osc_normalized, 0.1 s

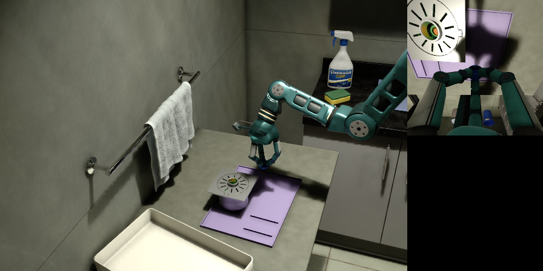R 510 51 131, 0 -1 -100, -34 -94 1, 13, tips 0 -15 151, 13 8 152, -12 7 152. Camera -1 1139 1051, 47 -69 -56, -85 -52 -7

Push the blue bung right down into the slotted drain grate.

[0.077, 0.123, 0.014, 0.000, 0.000, 0.000, 1.00, 0.000, 0.000, 0.000, 0.000, 0.000, 0.000, 0.000, 0.000, 0.000]
